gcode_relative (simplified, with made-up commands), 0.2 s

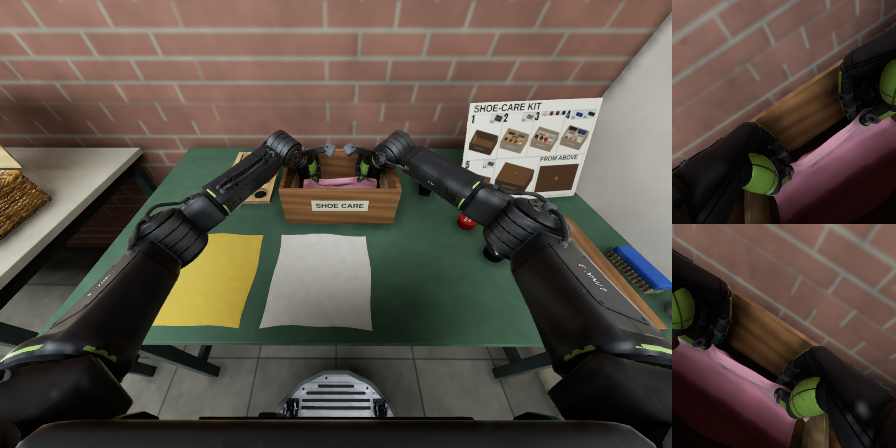R 696 -77 71, 10 19 -98, 99 9 12, 0, tips 16 43 122, 22 57 125, 5 57 125, -12 53 122, -28 55 109. L 698 64 70, 10 -17 -98, -99 8 -11, 0, tips 15 -42 123, 20 -56 125, 4 -56 124, -13 -53 122, -27 -55 110. Base. Head 0 49. Camera 103 0 526, 66 0 -75, 0 -100 0

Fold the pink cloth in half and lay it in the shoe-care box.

T1 G91 G1 X6.2 Y-0.1 Z-15.8
T2 G91 G1 X6.3 Y0.4 Z-15.9 A0.0 B0.0 C0.0 S0.1
